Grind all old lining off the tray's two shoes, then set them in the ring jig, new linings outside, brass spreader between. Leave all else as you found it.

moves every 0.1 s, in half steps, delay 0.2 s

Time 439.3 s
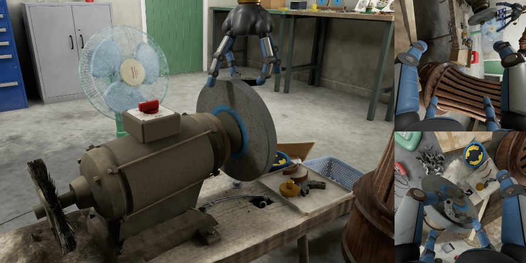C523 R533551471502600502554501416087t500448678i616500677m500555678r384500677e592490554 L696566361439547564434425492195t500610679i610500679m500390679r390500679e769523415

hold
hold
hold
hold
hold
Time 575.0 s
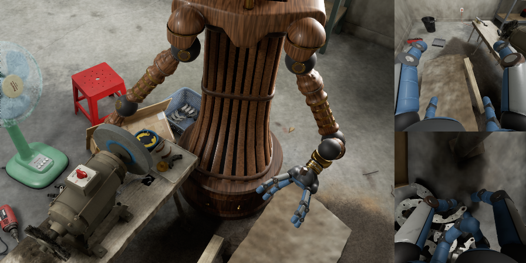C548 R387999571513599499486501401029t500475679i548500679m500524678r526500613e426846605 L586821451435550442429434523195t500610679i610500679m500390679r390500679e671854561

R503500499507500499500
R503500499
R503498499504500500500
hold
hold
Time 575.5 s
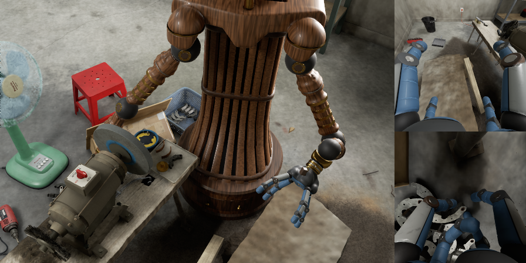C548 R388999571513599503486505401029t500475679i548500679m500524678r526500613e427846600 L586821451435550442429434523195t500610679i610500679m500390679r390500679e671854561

R502500501500500500500t500504501
Rt500505500m500497500
Rt500506500m499497500
Rt500506499
Rt500506499
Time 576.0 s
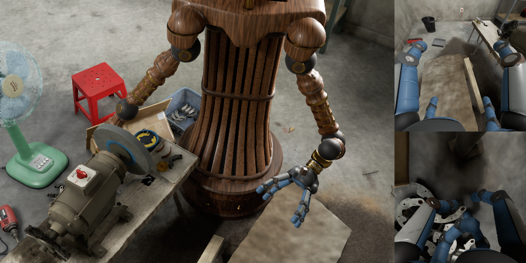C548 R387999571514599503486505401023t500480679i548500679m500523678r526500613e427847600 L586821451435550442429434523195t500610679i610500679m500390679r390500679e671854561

Rt500506499
Rt500506499
Rt500506499
Rt500506498
Rt500506499
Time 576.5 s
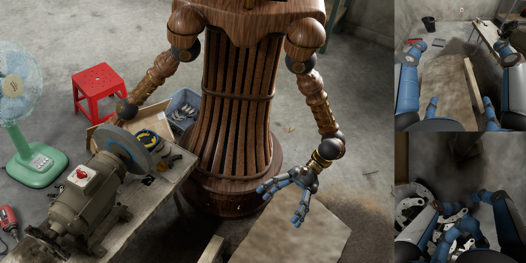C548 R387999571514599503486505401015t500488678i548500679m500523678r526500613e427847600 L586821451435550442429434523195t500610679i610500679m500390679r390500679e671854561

Rt500506499
Rt500506498
Rt500510495
Rt500514491
R504500502t500515490
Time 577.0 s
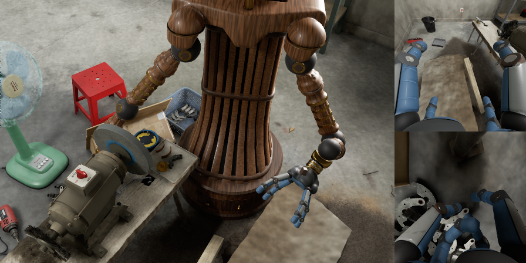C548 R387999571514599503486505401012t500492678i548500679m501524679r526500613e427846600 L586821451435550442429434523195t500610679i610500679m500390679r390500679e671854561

R504498502t500515490
R502496501t500515489
R502496501
Rt500514490
Rt500513490
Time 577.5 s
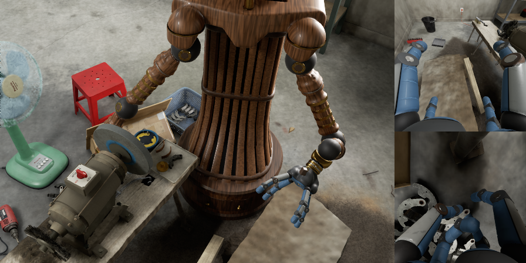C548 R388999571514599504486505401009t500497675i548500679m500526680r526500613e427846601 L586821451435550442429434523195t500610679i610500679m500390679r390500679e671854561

hold
Rt500506496m500496500
Rt500502499
Rt500498502
Rt500497503
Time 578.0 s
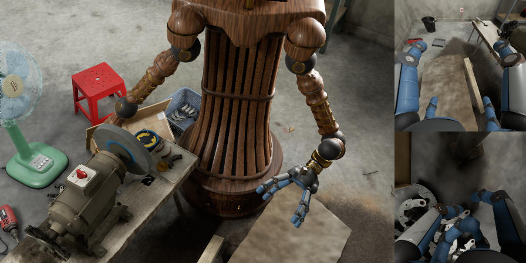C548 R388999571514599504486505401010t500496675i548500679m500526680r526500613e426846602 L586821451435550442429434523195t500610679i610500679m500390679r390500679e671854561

Rt500497503
Rt500497502m500497500
Rt500500499m500497500
Rt500500499
Rt500501498
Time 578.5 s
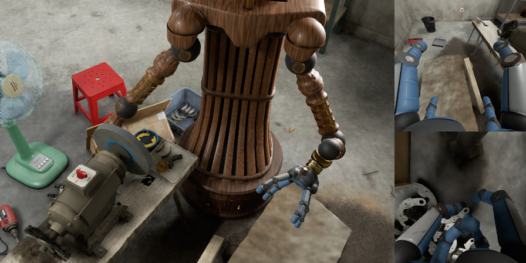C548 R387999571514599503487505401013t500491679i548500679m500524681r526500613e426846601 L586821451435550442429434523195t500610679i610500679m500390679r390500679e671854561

Rt500503497m500497500
Rt500505496
Rt500508495
Rt500510495
Rt500508496m500496499
R503496499t500507497
R503492499t500507497m500496499
R503488499t500506498
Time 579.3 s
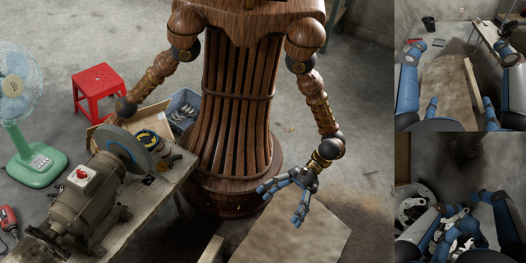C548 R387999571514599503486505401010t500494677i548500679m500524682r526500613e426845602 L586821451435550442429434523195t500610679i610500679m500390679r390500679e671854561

R500486500m501495499
R500486500t500503499
R502488501t500500499m500495499
R502492501t500496500
Rt500495501
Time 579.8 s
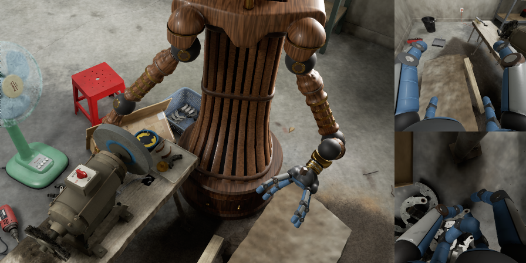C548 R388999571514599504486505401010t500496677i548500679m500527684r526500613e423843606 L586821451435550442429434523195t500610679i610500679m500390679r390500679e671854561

hold
Rt500502500
hold
Rt500495500m500504500
Rt500495500
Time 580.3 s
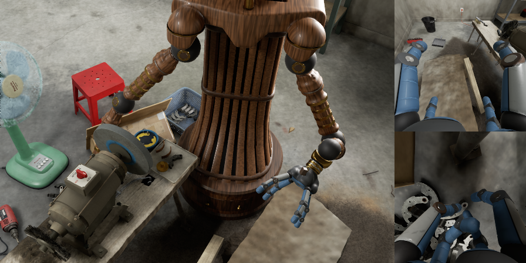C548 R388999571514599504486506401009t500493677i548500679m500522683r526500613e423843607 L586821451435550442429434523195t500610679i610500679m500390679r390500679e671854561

hold
Rt500495500m500504500
Rt500495500m500504500
Rt500495500
Rt500494500m500501499
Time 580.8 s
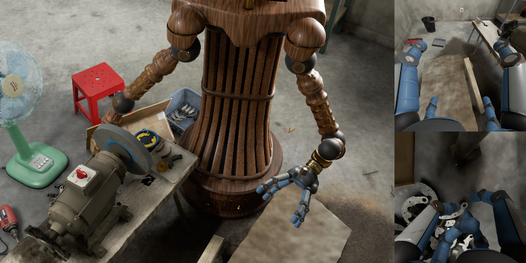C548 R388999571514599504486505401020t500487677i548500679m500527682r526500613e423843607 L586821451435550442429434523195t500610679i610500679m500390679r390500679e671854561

Rt500493501
Rt500492502m500499499
Rm500498498
hold
Rm500498498
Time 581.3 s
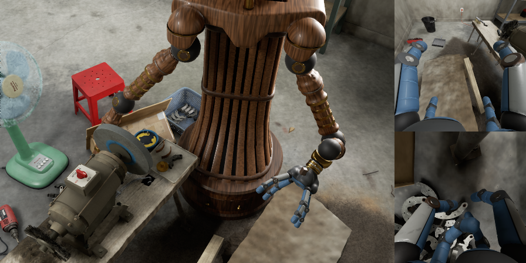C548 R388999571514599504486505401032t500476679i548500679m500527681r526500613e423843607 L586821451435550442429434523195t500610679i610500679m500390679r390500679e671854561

Rm500498499
R502498501500498500500
R504500500497494501500
R508502497495488502500
R508504497495488502500
R506506501
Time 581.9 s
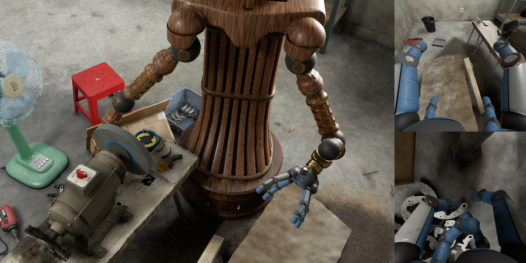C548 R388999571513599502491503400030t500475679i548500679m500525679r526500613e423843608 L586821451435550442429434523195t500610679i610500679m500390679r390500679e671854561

R504508502500498500500
R503510499
R503510499
R503510499
hold
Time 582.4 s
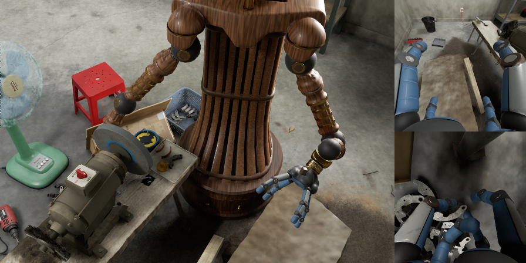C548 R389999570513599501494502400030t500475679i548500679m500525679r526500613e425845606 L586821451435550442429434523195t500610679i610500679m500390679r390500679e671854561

R502500501
hold
hold
Rt500505501m500496500
Rt500508499m500491496
Rt500509498m500491495
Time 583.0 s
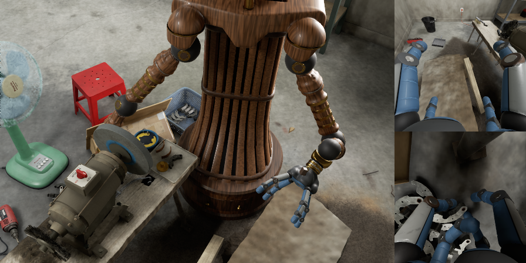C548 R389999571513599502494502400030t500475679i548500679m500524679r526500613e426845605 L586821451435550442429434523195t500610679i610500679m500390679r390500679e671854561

Rt500511496m500491496
Rt500511496m499491495
Rm499491495
Rt500510496
Rt500511495
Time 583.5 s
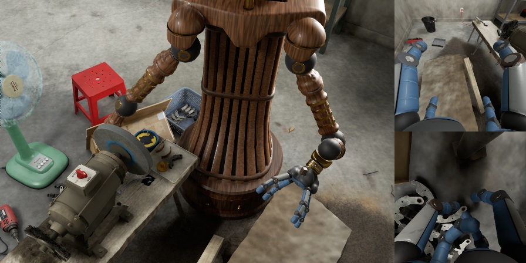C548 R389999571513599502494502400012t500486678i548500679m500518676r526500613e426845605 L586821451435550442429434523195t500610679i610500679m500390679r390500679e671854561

hold
hold
Rm499489494
hold
hold
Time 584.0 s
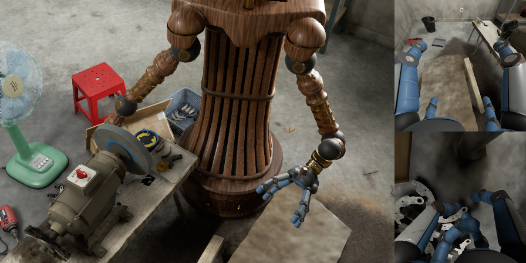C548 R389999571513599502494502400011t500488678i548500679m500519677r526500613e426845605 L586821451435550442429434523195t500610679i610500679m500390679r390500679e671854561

hold
R502496501
R502494501
R502492501
R500492500
R500492500
R502492501
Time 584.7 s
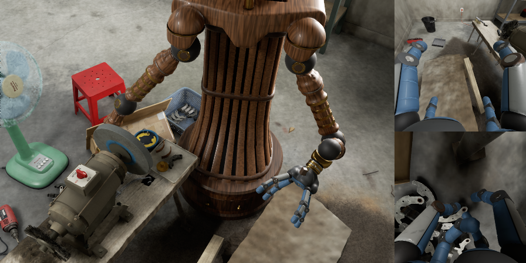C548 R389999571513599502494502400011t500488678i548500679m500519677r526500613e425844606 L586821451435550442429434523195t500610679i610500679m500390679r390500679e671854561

R502494501
hold
hold
R503492499
R502486501
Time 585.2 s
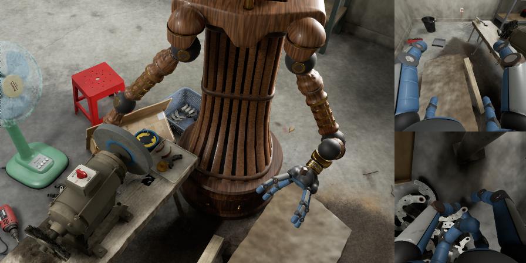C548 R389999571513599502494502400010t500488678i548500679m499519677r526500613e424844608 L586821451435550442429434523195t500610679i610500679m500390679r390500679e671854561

R499482502
R499482502
R501482503
R501482503
R498482504e490488509
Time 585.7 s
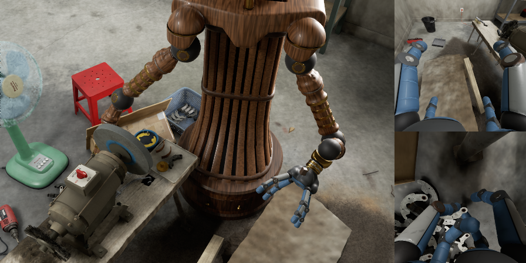C548 R389996571512599502494502400010t500489678i548500679m499518676r526500613e420840613 L586821451435550442429434523195t500610679i610500679m500390679r390500679e671854561

R499484502e490490507
R498484504e492490507
R498482505
R496480505502502501500
R493480506
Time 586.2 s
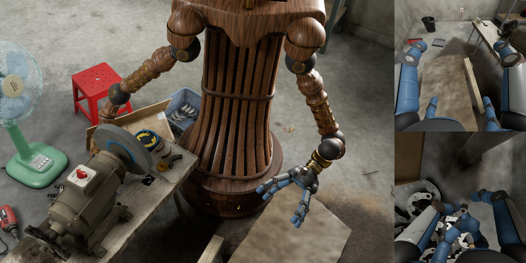C548 R388991572512599502494502400009t500489678i548500679m499518676r526500613e417836616 L586821451435550442429434523195t500610679i610500679m500390679r390500679e671854561

R496482505503502499500
R495482506503502499500
R493480506503502499500
R492480507502502501500
R495482506502502501500
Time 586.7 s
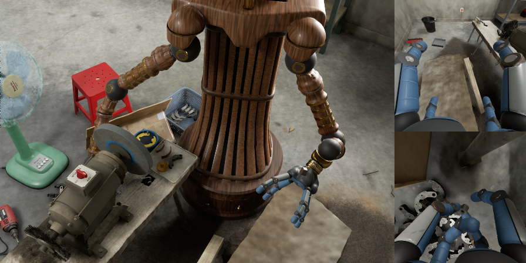C548 R386987574513599503492504400010t500489678i548500679m499518676r526500613e413832620 L586821451435550442429434523195t500610679i610500679m500390679r390500679e671854561

R493482506
R493480506503500499500
R492480507
R493480506502502501500
R493480506
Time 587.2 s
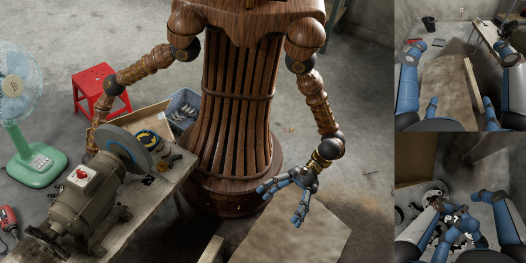C548 R384982576513599505491506401010t500489678i548500679m499518676r526500613e411828623 L586821451435550442429434523195t500610679i610500679m500390679r390500679e671854561

R492480507
R492480507
R490480507
R493482506e502500514
R496488505
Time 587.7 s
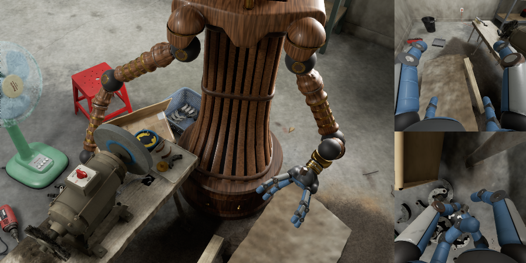C548 R382976577512599505491506401010t500489678i548500679m499518676r526500613e408823626 L586821451435550442429434523195t500610679i610500679m500390679r390500679e671854561

hold
hold
hold
hold
R508502497499514502500e520522513
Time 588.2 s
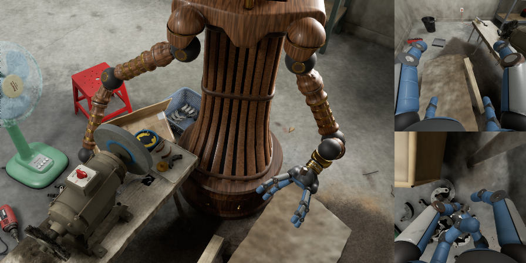C548 R381975578512599505491506401010t500489678i548500679m499518676r526500613e409823628 L586821451435550442429434523195t500610679i610500679m500390679r390500679e671854561

R513504495501530503500e531530525
R518504495501538503500e526524520
R515504496500538504500e517516516
R515508496500536504500e517514512
R517510497499536502500e517518510
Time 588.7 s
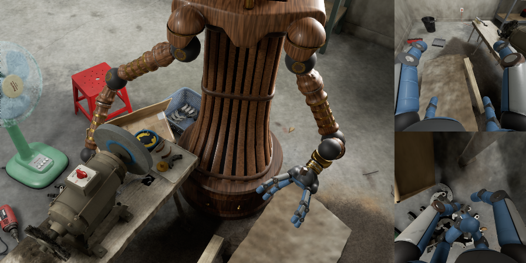C548 R384976577511599502466505406010t500489678i548500679m499518676r526500613e413827633 L586821451435550442429434523195t500610679i610500679m500390679r390500679e671854561

R517514497499536502500e520520509
R519518497499536502500e523524508
R520524500499536502500e526526505
R519528502499536502500e527528503
R522530501499534502500
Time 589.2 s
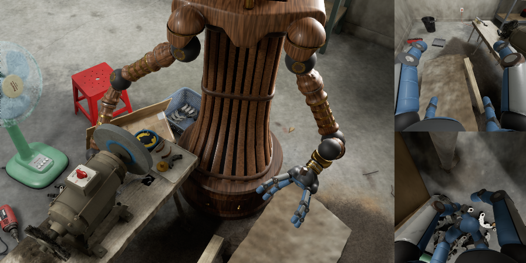C548 R388981576509600497436504423010t500489678i548500679m499518676r526500613e418832636 L586821451435550442429434523195t500610679i610500679m500390679r390500679e671854561

R519530502500532500500
R516530498500526500500
R512528499499520502500
R507524499499512502500
R503520499
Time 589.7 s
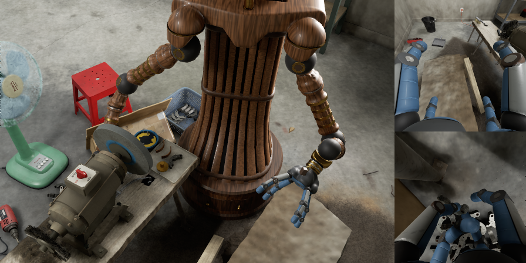C548 R393989576508599494418503444010t500489678i548500679m499518676r526500613e425839636 L586821451435550442429434523195t500610679i610500679m500390679r390500679e671854561

R502518495
R502518496
R502520496
R502520496
R500520496
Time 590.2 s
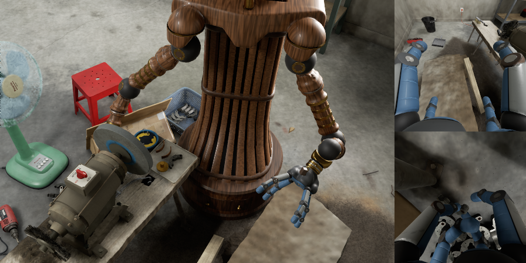C548 R393995575508599493416503445009t500489678i548500679m499518676r526500613e427843631 L586821451435550442429434523195t500610679i610500679m500390679r390500679e671854561

R502520496
R503518499
R500514500
R500512500
R502512501
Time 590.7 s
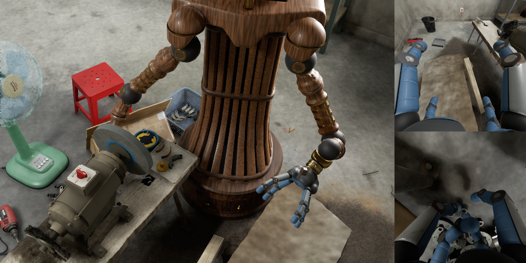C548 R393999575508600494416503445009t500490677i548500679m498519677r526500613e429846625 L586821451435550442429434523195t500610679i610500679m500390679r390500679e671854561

R502512501
R500510500500500500500
hold
hold
hold
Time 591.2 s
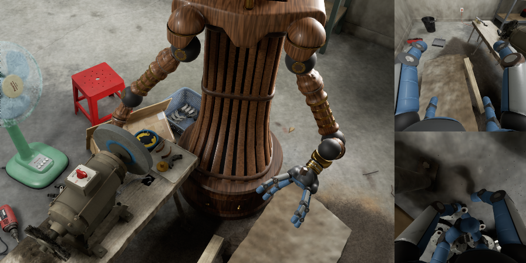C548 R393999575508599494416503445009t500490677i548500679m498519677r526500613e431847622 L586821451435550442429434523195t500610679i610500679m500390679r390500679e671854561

Rt500494500m500504500
hold
Rt500494500
R503500499t500493500m500504500
Rt500494501m501502501
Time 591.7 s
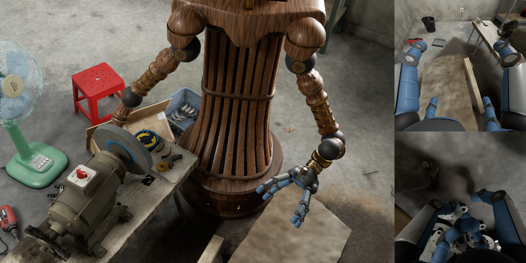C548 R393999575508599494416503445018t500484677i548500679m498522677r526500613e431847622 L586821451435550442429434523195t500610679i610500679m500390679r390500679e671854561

Rm502500501
Rm502497500
Rt500499501m501497501
Rm500499501
hold
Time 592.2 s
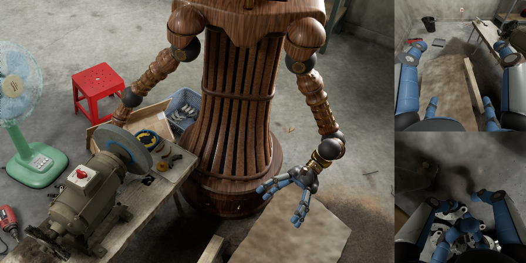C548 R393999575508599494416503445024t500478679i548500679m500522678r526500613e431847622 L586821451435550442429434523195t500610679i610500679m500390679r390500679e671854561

hold
R500500500500506500500
R497502501499512502500
R497502501499514502500
R498502499501512503500
hold
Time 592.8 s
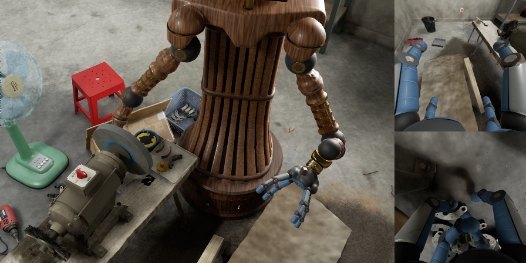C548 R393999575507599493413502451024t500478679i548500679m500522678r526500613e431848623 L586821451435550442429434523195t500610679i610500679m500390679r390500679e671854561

R500500500500502500500
hold
hold
R503500499t500509501m500493500
Rt500517494m500486493
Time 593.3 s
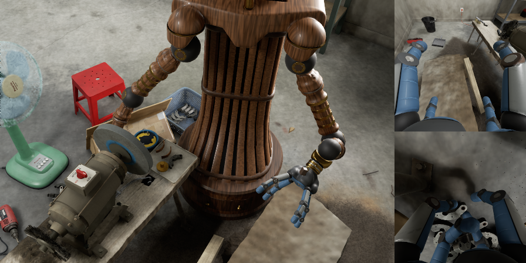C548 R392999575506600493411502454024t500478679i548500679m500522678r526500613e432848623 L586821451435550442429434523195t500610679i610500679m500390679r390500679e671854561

Rt500519492m500485492
Rt500522487m500485491
Rt500522487m501486491
Rt500521487
Rm501484490
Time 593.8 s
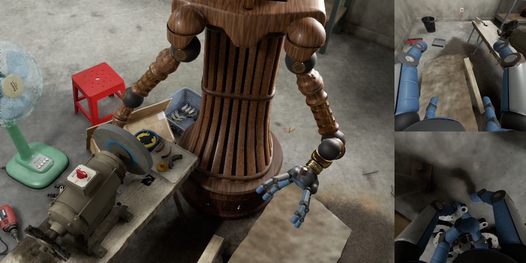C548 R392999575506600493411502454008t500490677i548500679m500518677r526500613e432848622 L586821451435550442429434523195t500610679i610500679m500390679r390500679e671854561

Rt500517488m501482489
Rt500517489m501481489
hold
hold
R500490500
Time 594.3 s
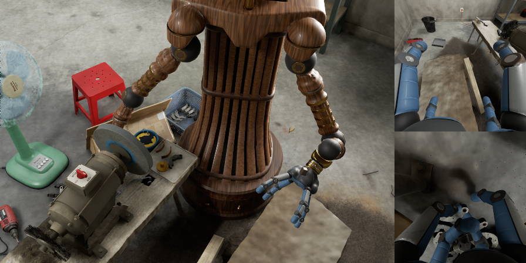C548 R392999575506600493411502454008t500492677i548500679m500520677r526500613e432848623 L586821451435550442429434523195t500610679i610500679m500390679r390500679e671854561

R500482500
R500476500
R503476499
R500476500
R500476500500496500500e485486513
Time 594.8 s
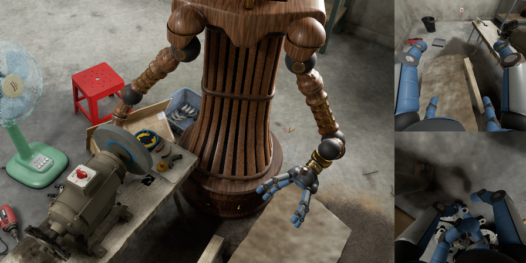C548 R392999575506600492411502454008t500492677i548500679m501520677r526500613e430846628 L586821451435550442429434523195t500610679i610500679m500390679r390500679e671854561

R495470502502490501500
R492466503503484499500
R488462501503478499500
R486460502503474499500
R482460505501472498500
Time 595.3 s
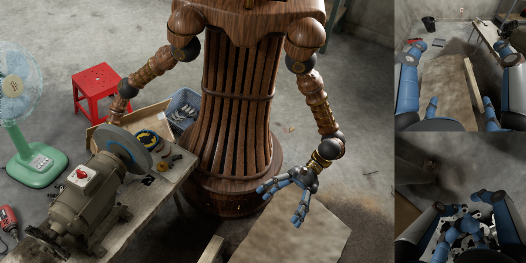C548 R390990575506600494417502444008t500492677i548500679m501520677r526500613e425840633 L586821451435550442429434523195t500610679i610500679m500390679r390500679e671854561

R482462505501468498500
R480466506503466499500
R478470505503464499500
R478474505501460498500
R477478507501460498500
